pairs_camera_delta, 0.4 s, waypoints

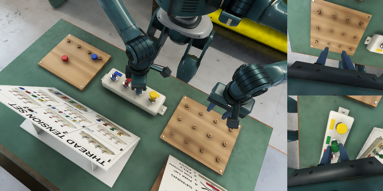R -16 -34 695, -2 43 90, -4 90 -43, 24. L 246 54 623, -3 43 90, -85 -48 20, 42. Base. Camera 706, 3 -44 -90

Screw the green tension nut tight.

R: position x=-1 y=-1 z=-1 rotation rx=+0.0 ry=+0.6 rz=+1.3 grip=+13 | L: position x=+0 y=+0 z=+0 | base forward=+0 left=+0 turn_left=+0.0
